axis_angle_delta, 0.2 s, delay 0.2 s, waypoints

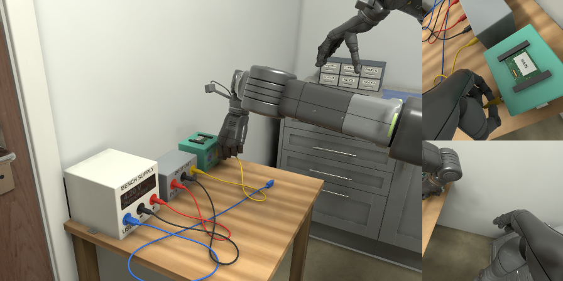R 433 -57 303, 0 0 -100, 100 0 0, 96, tips 15 -12 123, 21 106 124, 4 106 125, -13 107 122, -28 104 102. L 616 175 33, 21 -28 -94, 38 -86 35, 0, tips 18 -36 105, 19 -56 108, 7 -45 63, -10 -43 56, -22 -41 51. Base. Camera -91 867 501, 69 -61 -39, -66 -75 1

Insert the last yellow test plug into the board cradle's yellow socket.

right position: 0.1 0.0 0.0; thumb: 0.0 0.0 0.0
left position: 0.7 0.3 0.0; rotation: 0.78 -0.58 -0.24 0.5; gripper: 0.1; thumb: 0.3 -1.8 -1.1; index: 0.4 1.8 -1.3; middle: 0.0 0.0 0.0; ring: 0.0 0.0 0.0; little: 0.1 0.0 0.1
base: 0.0 0.0 0.0
